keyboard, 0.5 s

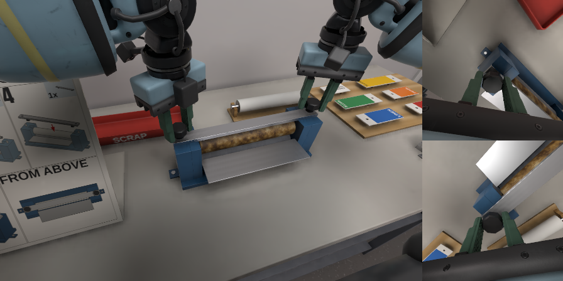R 226 256 374, 0 100 0, -97 0 24, 32. L -63 255 287, 0 100 0, 68 0 73, 34. Base. Head -16 45. Camera 390, 0 70 71, 100 0 0

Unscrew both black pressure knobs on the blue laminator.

R> r1 e52 z11 L> i1 e52 z10
